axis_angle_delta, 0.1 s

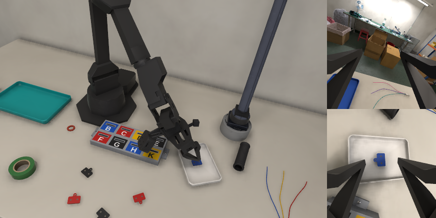R 189 -119 47, -6 57 -82, 83 48 27, 56. L 357 472 267, 99 -1 -13, 4 -94 33, 66. Camera 624 -124 565, -74 -17 -65, -30 95 9

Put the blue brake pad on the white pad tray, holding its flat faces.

right position: 0.0 -0.8 2.8; rotation: 0.66 0.52 0.54 0.8
left rotation: -0.32 -0.93 -0.20 0.1
